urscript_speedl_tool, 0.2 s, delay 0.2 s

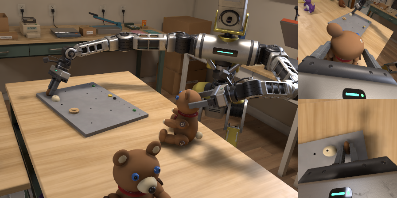R -423 591 1344, -37 87 -33, -67 -1 74, 16. L 214 453 1052, -85 42 33, 37 0 93, 100. Base. Camera 625, 3 40 92, 100 -8 0

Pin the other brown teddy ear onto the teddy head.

speedl(in_tool([0.031, -0.026, -0.090, 0.01, 0.02, 0.00]), a=5) # right
rq_move(255) # right
speedl(in_tool([0.000, 0.000, 0.000, 0.00, 0.00, 0.00]), a=5) # left
rq_move(47) # left
set_base([0.000, 0.000, 0.00])
